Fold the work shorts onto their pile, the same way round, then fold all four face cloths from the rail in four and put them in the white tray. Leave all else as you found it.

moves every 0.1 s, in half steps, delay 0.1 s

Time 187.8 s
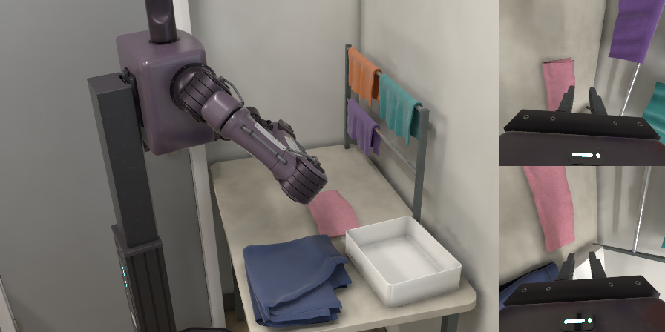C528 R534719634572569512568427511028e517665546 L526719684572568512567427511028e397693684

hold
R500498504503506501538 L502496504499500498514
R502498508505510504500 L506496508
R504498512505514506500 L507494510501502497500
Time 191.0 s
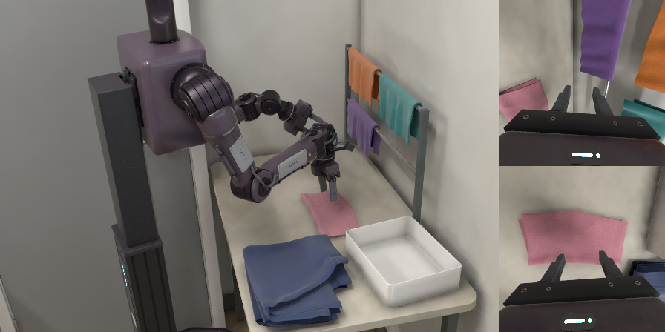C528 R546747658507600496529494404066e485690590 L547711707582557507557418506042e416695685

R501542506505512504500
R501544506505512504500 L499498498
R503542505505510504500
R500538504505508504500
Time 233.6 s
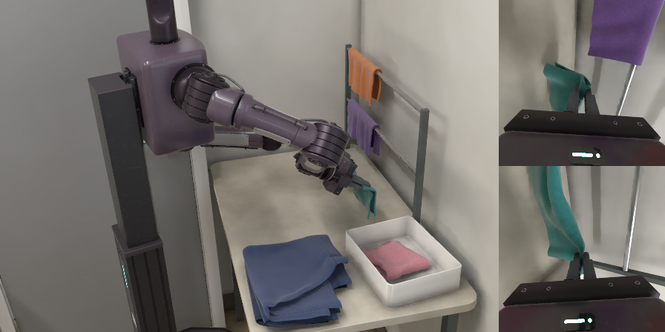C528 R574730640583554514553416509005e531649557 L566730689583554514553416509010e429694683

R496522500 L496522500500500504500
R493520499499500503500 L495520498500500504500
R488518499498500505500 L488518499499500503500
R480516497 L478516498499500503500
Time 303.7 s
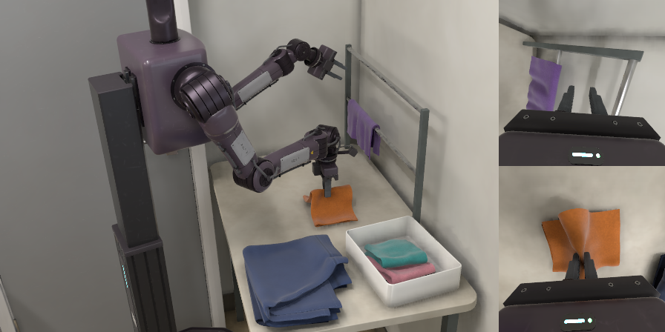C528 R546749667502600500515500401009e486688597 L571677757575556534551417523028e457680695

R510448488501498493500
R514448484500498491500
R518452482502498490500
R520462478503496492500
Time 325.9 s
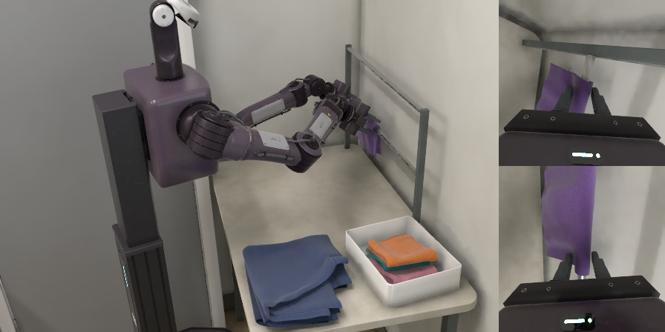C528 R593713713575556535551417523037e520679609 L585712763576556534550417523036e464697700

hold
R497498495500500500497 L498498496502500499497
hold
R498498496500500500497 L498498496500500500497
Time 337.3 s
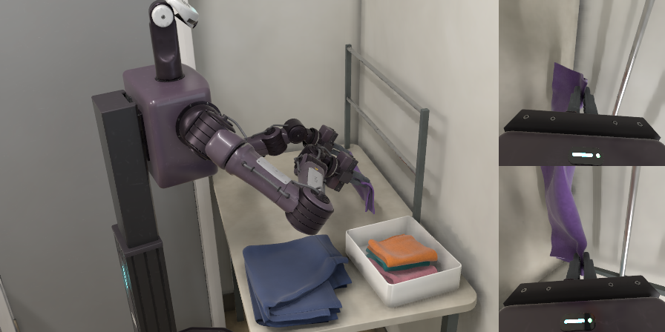C528 R574726642580556521554417514006e520683541 L566726691581555521554417514006e434718682

R498520501 L496520500e499502489
R497522499 L496522500
R496520500 L497522499
R496520500 L497520499
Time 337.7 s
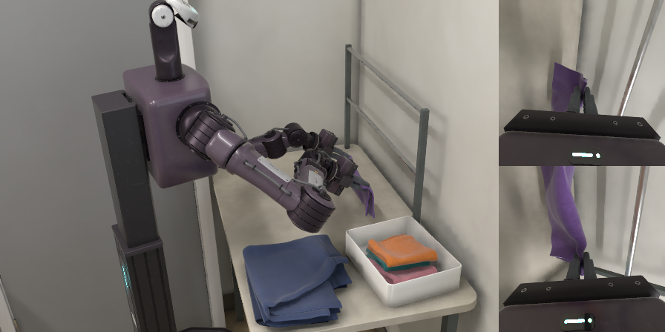C528 R574731642580556521554417514006e521682542 L565731691581555521554417514006e433719681

R494520501501500502500 L494518501499500503500
R488518499500500504500 L488518499
R480516497 L481516499499500503500
R473514496499500503500 L473514496499500503500
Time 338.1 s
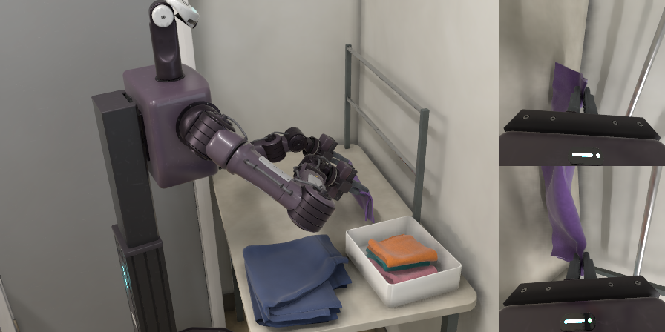C528 R572736642579557521556418514006e521683543 L564736691580557521555418514006e431719680

R466514495497500504500 L463514495498500505500
R459514495498502505500 L459514495498500505500
R459514495 L459516495
R459516495500500504500 L461518495500500504500
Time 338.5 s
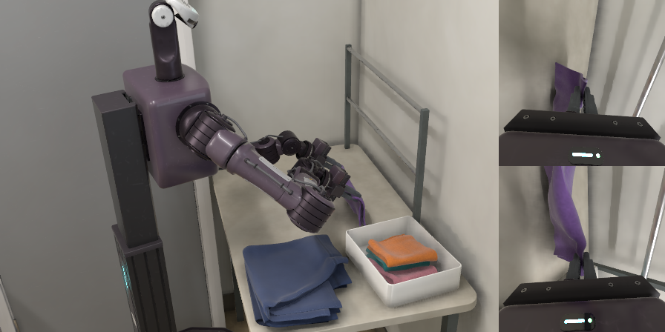C528 R565739640577560520558420514006e521682543 L557739690578559520557419515006e424720681

R464520496498500505500 L466518495498500505500
R468524494497500504500 L470522495498500505500e479502491
R473524496497500504500 L473526496498500505500
R474526498498500505500 L476526497
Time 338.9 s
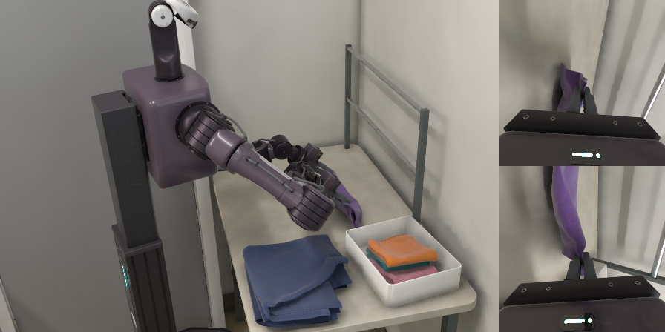C528 R558744639576562519560422516006e521682543 L550744689576562520560422516006e418721680

R474530498498500505500 L476528497500500504500
R476528497500500504500 L476528497498500505500
R476526497500500504500 L477528499498500505500
R476524497 L478524498
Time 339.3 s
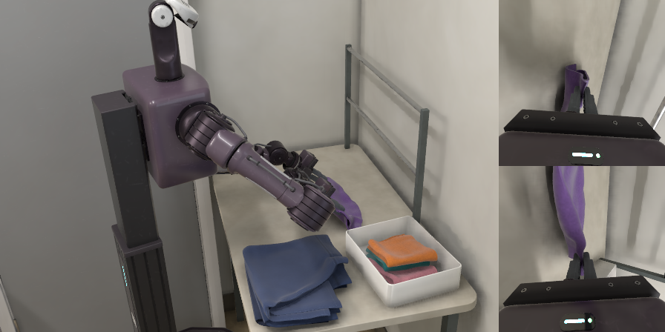C528 R553750638573565519563424516006e521684544 L545750688573565519563424516006e414721679

R476522497499500503500 L478522496499500503500
R478520496499500503500 L478520496
R476518497499500503500 L478516496499500503500
R478514496 L478516496
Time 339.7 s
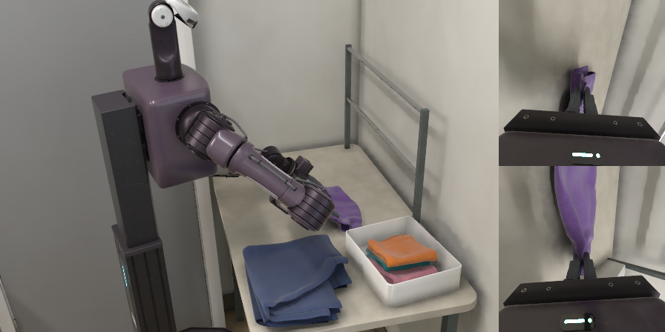C528 R548755637572567519565426516006e522684546 L540755687572566519564425517006e410720679

R478514496499500503500 L478514498
R480512497 L481512499
R481510499 L483510498499500503500
R484508499 L485508497
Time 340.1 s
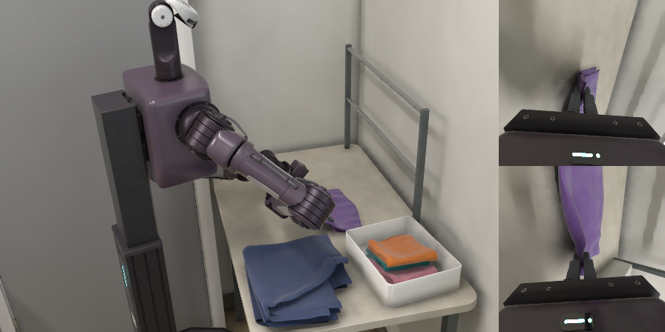C528 R544758637571568518566427517006e522684548 L536759686571567519565426517006e407720679

R490504498 L490504498
hold
hold
hold
hold
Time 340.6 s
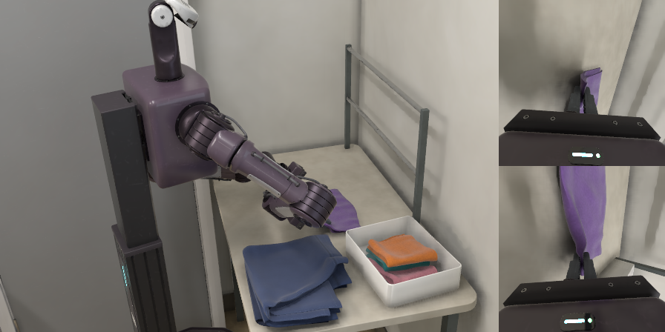C528 R543759637571568519566427517006e523684549 L535760686571568519566427517006e406720679

R497500499500500500522 L497500499500500500522
hold
hold
L498498501
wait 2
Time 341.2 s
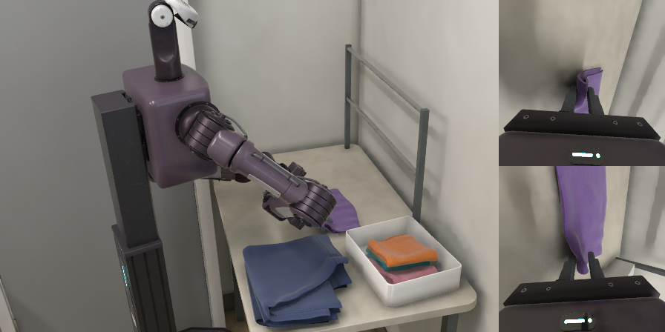C528 R543760637571568519566427517028e523684549 L535760686571568519566427517028e406720679

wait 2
R496498500 L497498499
R486496499 L487496498
R476494497 L477496494e481498494
R472490494 L471492493e477496494
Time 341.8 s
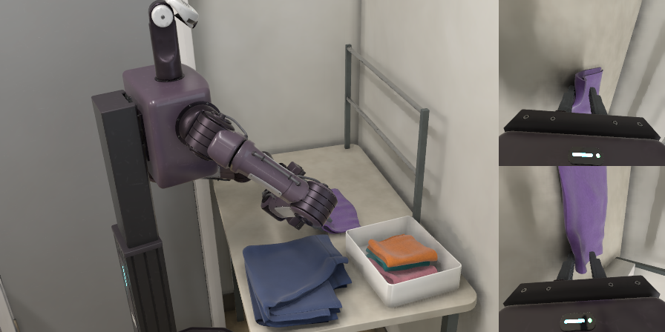C528 R541759636571568518566427517028e524683550 L532759686571568519566427517028e404720679

R472486494 L474486493e478496498
R479482495 L480482497
R486478499 L486478499
R491472500 L489472501
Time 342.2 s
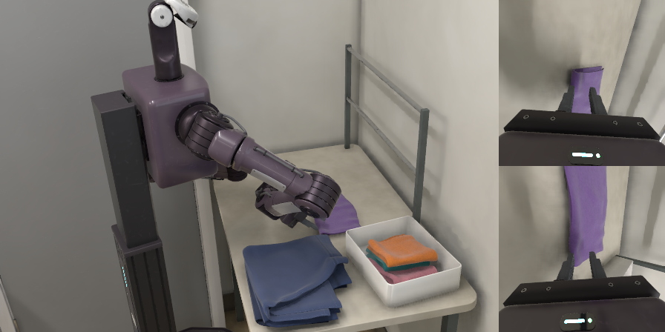C528 R536755635571568519566427517028e527679552 L528756685571568519566427517028e400719679

R492468502 L493468504
R493466504 L496468505
R496470505 L497472504
L496484502
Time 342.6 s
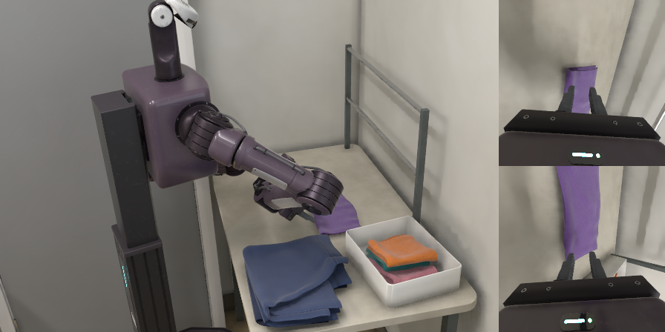C528 R535749636571568519566427517028e528677551 L527749685571568519566427517028e399719680

R497496499
L497498499
hold
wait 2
R496496502 L498496501
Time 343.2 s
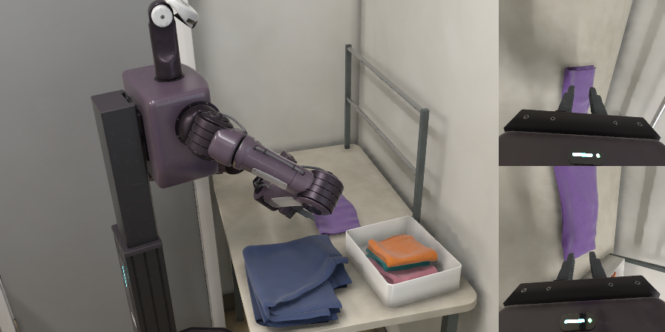C528 R535748636571568519566427517028e528677551 L527748685571568519566427517028e399719681

R496486502e497492499 L498486501e502488495
R497472499e496476497 L498472501e502472495
R497458499e498464496 L499458498e502462499
R497450499e497462495 L497450499e504460503
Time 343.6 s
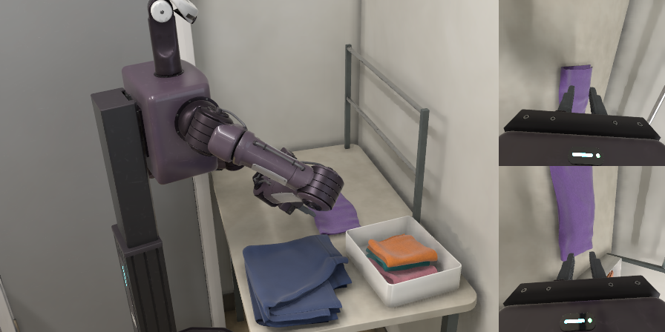C528 R535742636571568519566427517028e528672551 L527743685571568519566427517028e399714680

R497450499e497462495 L497450499e503460501
R497454499e497462495 L498454501e503460501
R497458499e498462496 L500456500e503460501
R497460499e497464499 L498458501e502460499
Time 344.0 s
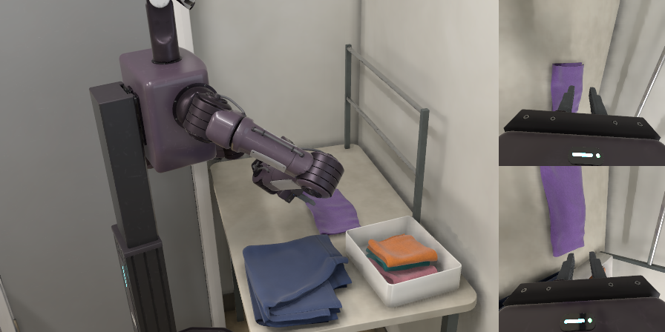C528 R535732636571568519566427517028e528662551 L527732685571568519566427517028e400704681

R497460499e497464499 L497460499e501460497
R497458499e496464497 L497460499e502460499
R497458499e496464497 L497460499e502460499
R497460499e496464497 L498458501e502460499
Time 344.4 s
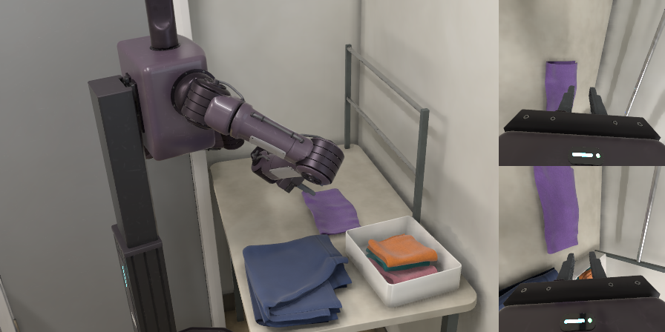C528 R535723636571568519566427517028e528654551 L527723685571568519566427517028e399695681

R498460501e497464499 L498460501e502460499
R498466501e498464501 L497464499e501460497
R496476500e496470502 L497476499e500464496
hold
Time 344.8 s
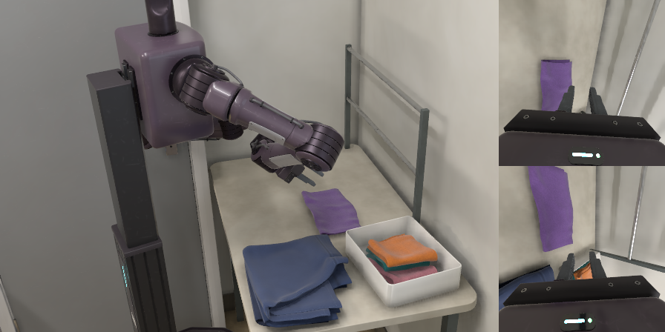C528 R535716636571568518566427517028e528645551 L527716685571568519566427517028e399687680

hold
R497498499
hold
hold
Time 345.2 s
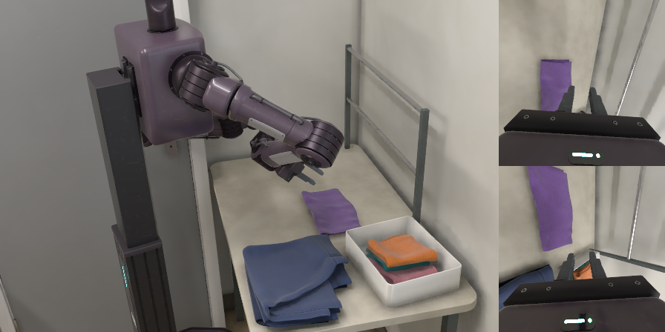C528 R535716636571568519566427517028e528645551 L527716685571568519566427517028e399686680

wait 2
Re496498488
hold
Re495498487
hold
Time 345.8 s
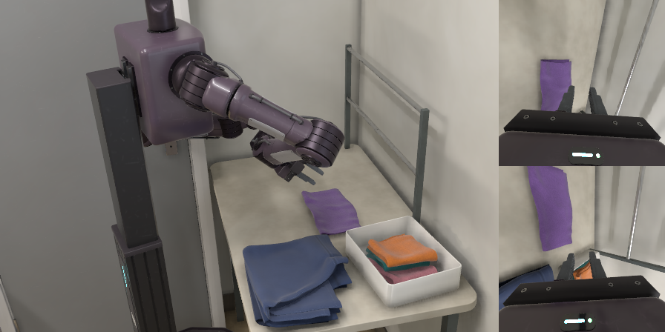C528 R535716636571568519566427517028e528644550 L527716685571568519566427517028e399686680

hold
hold
hold
hold
hold
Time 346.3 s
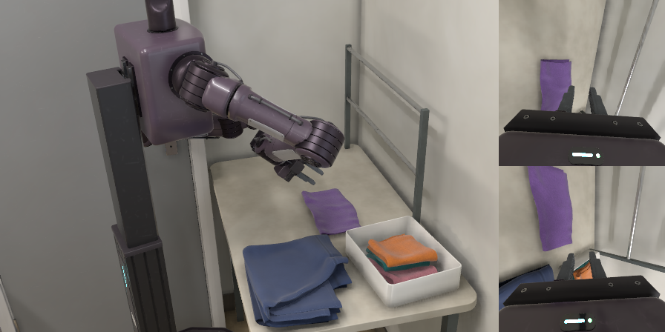C528 R535716636571568519566427517028e527644549 L527716685571568519566427517028e399686680

R498500505501506502538 L501494506500500500540
R502502508503512505500e469544489 L504490512499500498540
R502504508504514507500e462552484 L506488515499500498540
R502506508506516508500e464548492 L507488517502500499540
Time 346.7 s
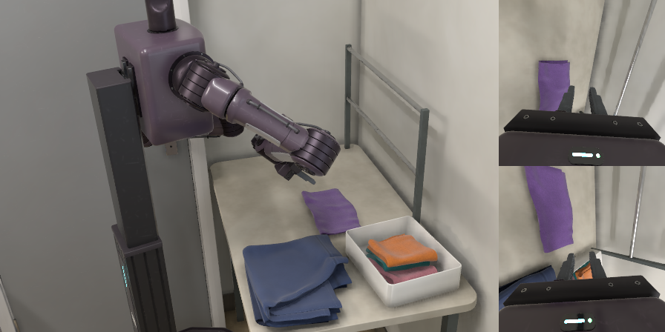C528 R536716637569571515570429511028e523651547 L528715688571568518565426517028e400687680

R505506509506518508500e462550502 L510486519502500499540
R505508509506518508500e461550507 L510488519499500498540
R504508512507520510500e459550508 L509486522499500498529
R505508513507522512500e458550511 L510484524
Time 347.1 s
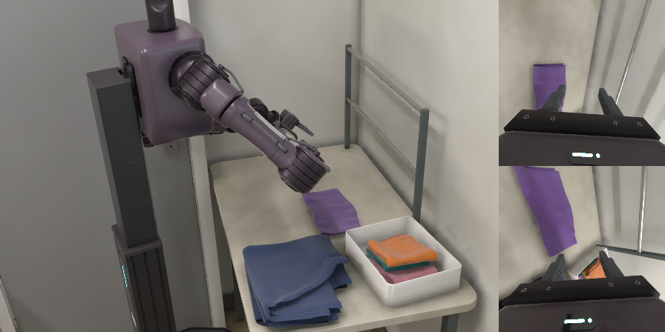C528 R538718640566575509575434496066e515662548 L531712692572567519565426517072e402687680

R505512513507522512500e459546517 L511482526
R505512513508524511500 L511482526501500497500
R506512515508526511500 L513482525
R506514515508526511500 L514484527
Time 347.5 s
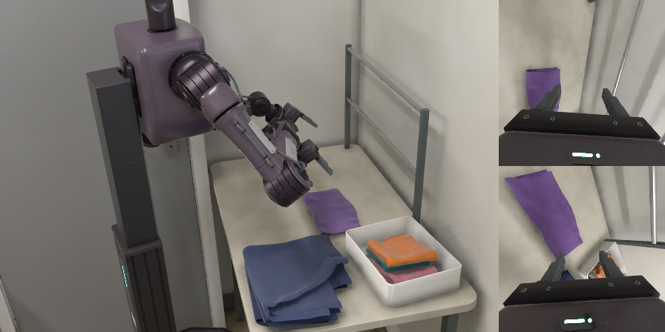C528 R539721643559581501579443478066e506671553 L534708698573566519564425517079e405687680

R507516514508528511500 L512482527501500497500
R508518516509528513500 L511482526
R507518517509528513500 L513482525
R506518515509528513500 L512484523
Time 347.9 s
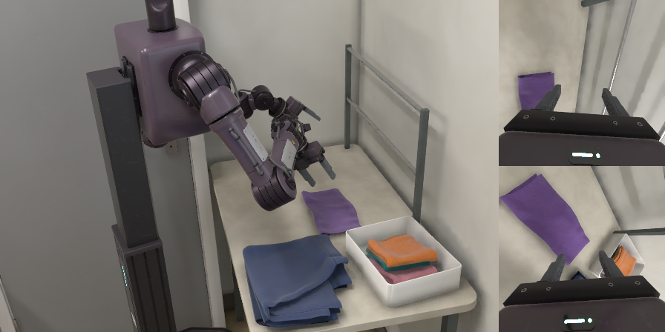C528 R541726646550587495577453457066e498678560 L537705704573565519563424516079e409688679

R506520515509530513500 L511486521
R507522517510530515500 L510486519501500497500
R507522517512530514500 L508486519
R506522515511530512500 L507486517
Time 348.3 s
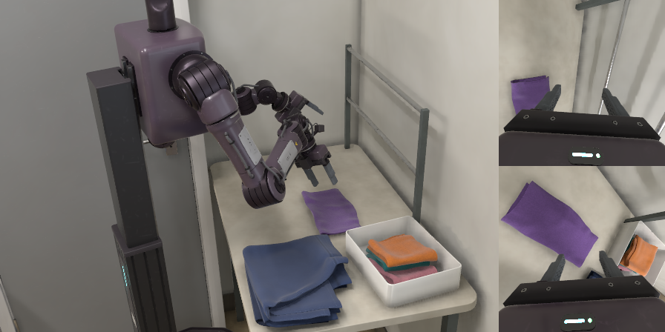C528 R543731650538592491570465437066e492682569 L540702709574564519562424516079e413688679

R508522516509530513500 L507488514
R509524518510528515500 L507490512
R507524517509528513500
R506524515509528513500
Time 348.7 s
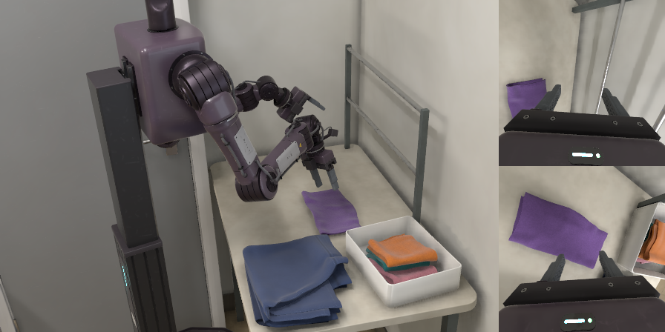C528 R545737654525596491557477421066e488683579 L542700712574564519562424516079e416688679

R506526515509528513500
R506528515509526513500
R507528512508526511500
R504530512508524511500
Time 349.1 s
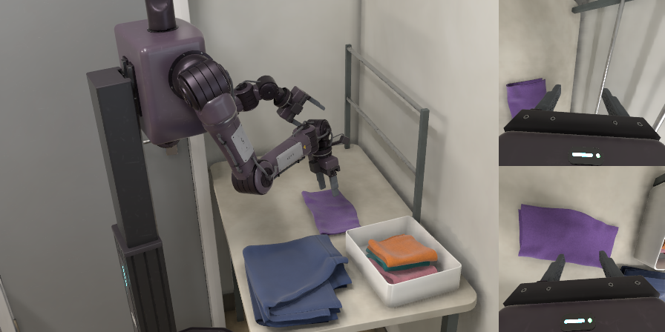C528 R547743658513599493540488409066e486683588 L541700711574564519562423516079e416688679

R503530510508522511500
R502530508507522510500
R501532506506518508500
R500534504505514506500
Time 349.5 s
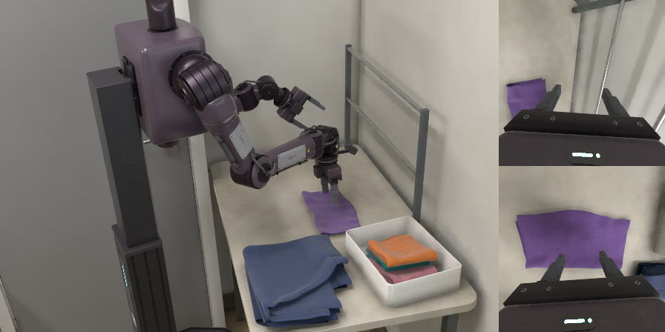C528 R548751660504600497526496403066e486681594 L542700711574564519562423516079e416688679

R500536504505512504500
R499540503504510503500
R499538503504506503500
R501534502502506504500e518488513
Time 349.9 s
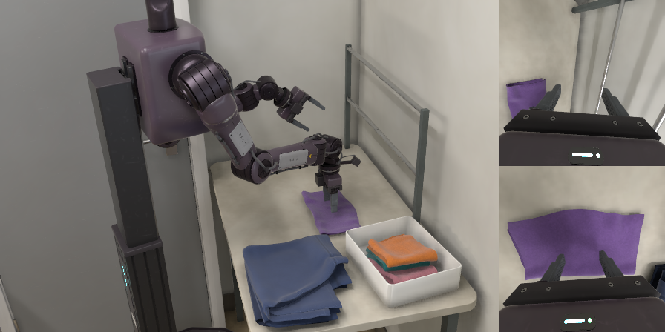C528 R548760661501600499518499402066e487680598 L541700711574564519562424516079e416688679

R498524501
R499514498
R498510496
R499508498
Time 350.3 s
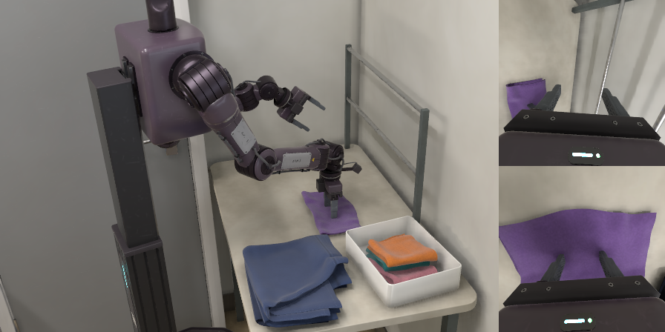C528 R548764661500600499517499401066e489679599 L542700711574564519562423516079e416688679

R499508498
R498508496
hold
R498508496
hold
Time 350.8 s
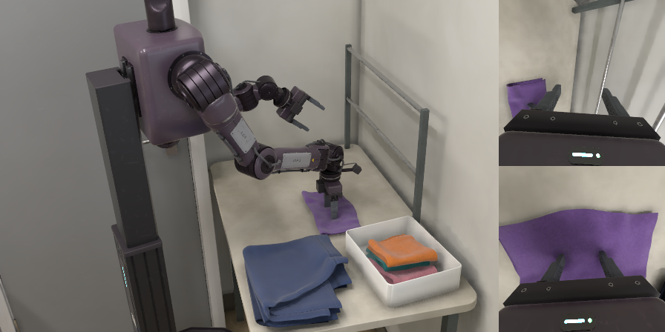C528 R548764661500600500517500401066e489678600 L541700711574564519562423516079e416688679

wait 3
L502500499
hold
L501498497
hold
hold
R498508496500500500490
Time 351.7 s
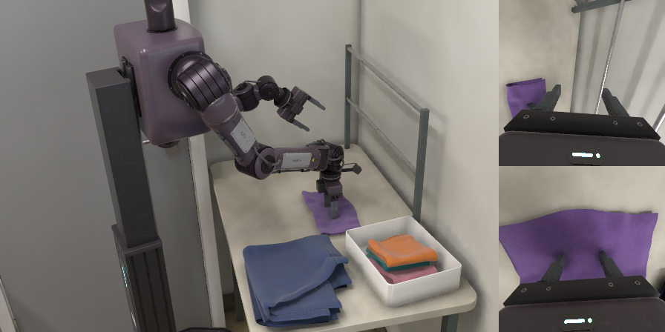C528 R548764661500600500517500401066e489678600 L542700711574564519562423516079e416688679

R498508496500500500490
R498508496500500500490
hold
R495508496500500500490
R495508496500500500490
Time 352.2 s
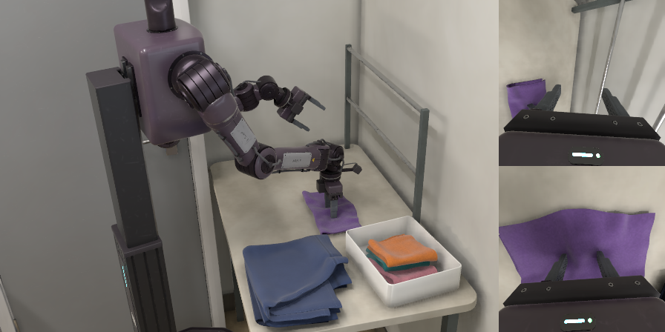C528 R548764662500600500517500401057e489678600 L542700711574564519562423516079e416688679

R495508496500500500490
hold
R497508495500500500490
R497508495500500500490
R497508495498500501490
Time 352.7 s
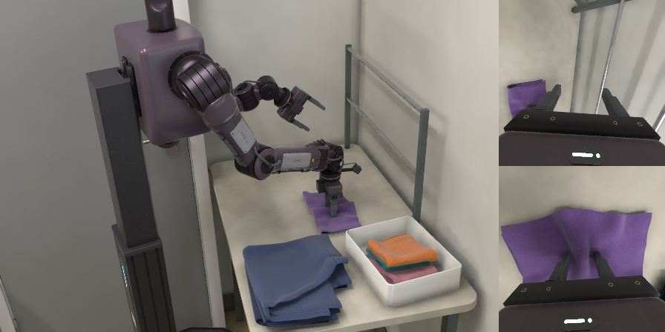C528 R548764662501600500517500401047e489678600 L542700711574564519562423516079e416688679

hold
hold
R495508494500500500490
R495508494500500500490
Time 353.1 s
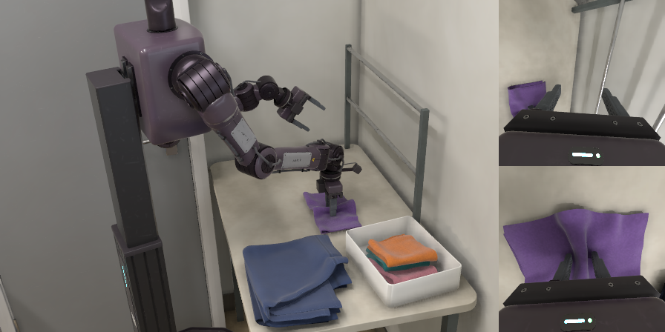C528 R548764662500600500517500401037e489678600 L542700711574564519562423516079e416688679

R495508494500500500490
R495508494498500501490
hold
R495508496501500502490
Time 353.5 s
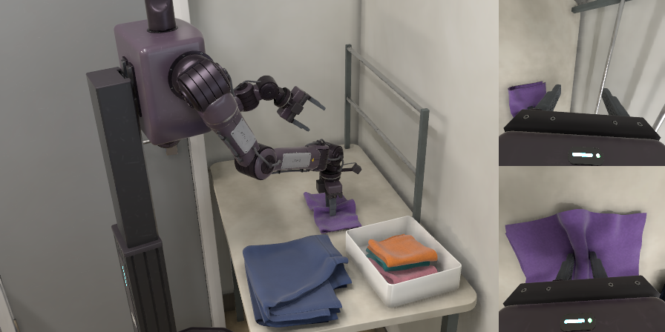C528 R548764662501600500517500401028e489678600 L542700711574564519562423516079e416688679

R495508496501500502490
R495508496498500501490
R497508495498500501490
R497508495500500500490
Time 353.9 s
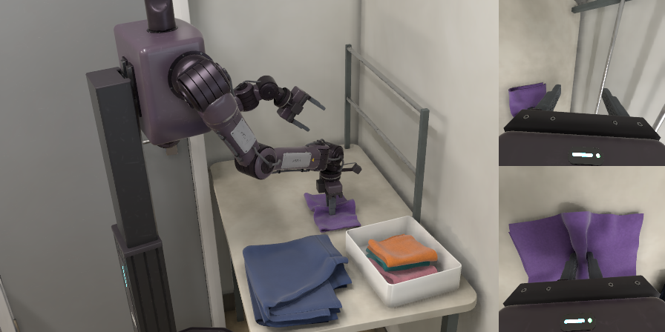C528 R548764662500600500517500401020e489678600 L542700711574564519562423516079e416688679

R496508493500500500490
R496508493500500500490
R496508493498500501493
R496508493498500501493
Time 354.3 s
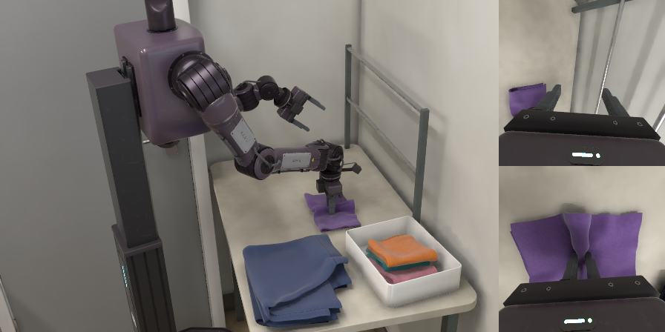C528 R548764662501600500517500401012e489678600 L542700711574564519562423516079e416688679

R496508493500500500494
R496508493500500500494
R496510493498500501494
hold
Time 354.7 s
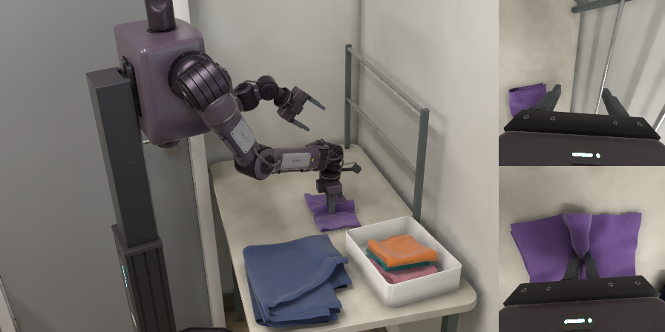C528 R548764662501600500517500401012e489678600 L542700711574564519562423516079e416688679

hold
R496508493501500502500
hold
hold
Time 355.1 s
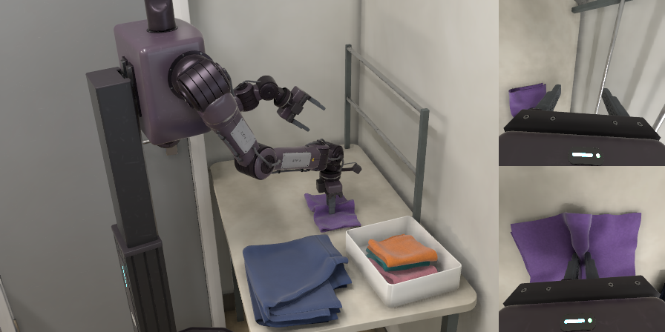C528 R548764662500600500517500401011e489678600 L542700711574564519562423516079e416688679

R496498493
R496488493
R497480495
R496472497
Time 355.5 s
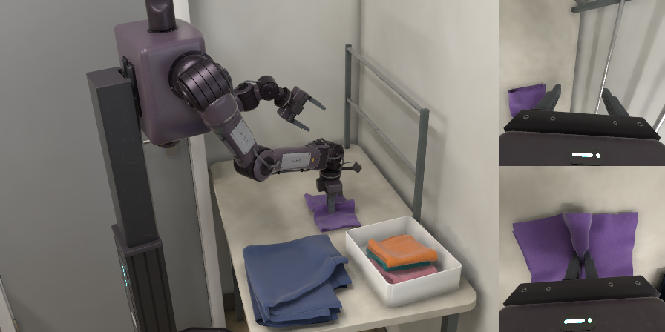C528 R548762661500600500517500401010e488679599 L542701711574564519562424516079e416688679

R496466497
R499462498
R499460498
R499460498
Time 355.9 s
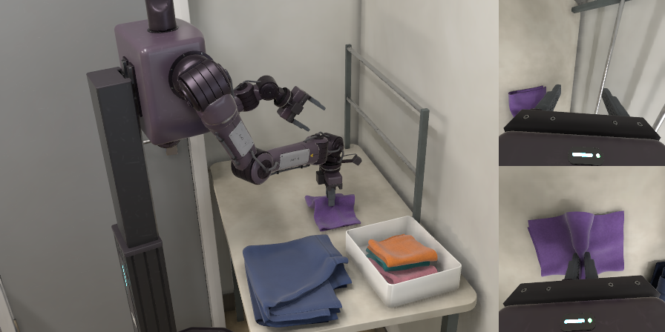C528 R548754661500600500517500401010e486680597 L542700711574564519562423516079e416688679

R499458498501500497500
R501454497500500496500
R503450494501498493500
R506448490501498493500
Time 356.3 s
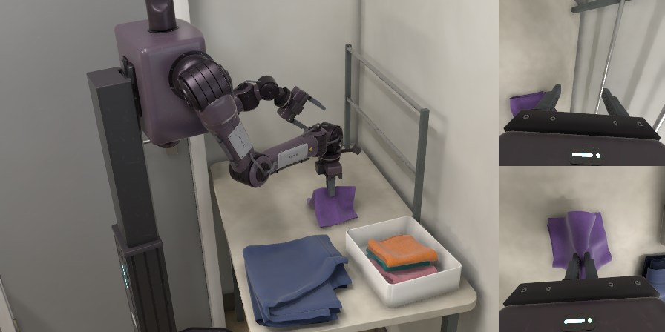C528 R548744661504600500517500402010e485682594 L542700711574564519562424516079e416688679

R510448485501500493500
R515448485503500492500
R516452483503498492500
R518456482501498493500
